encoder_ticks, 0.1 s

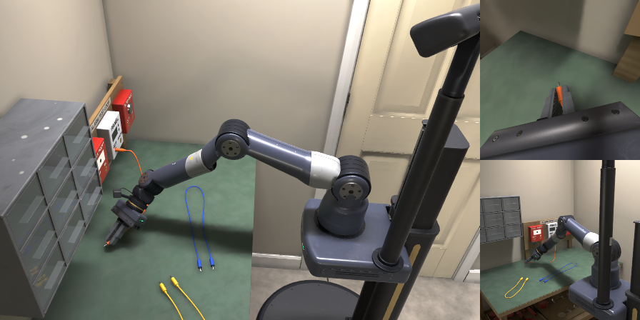R joints 5 80 43 -112 -45 -103, 789 79 37, 50 62 -61, 78 -63 1, 11. Torso joints 537. Base. Camera 365 985 1065, 2 -80 -60, -100 -6 4
2110,2963,2535,775,1531,873,11,537,0,0,2048

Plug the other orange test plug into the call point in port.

2110,2909,2579,764,1526,888,0,537,0,0,2048
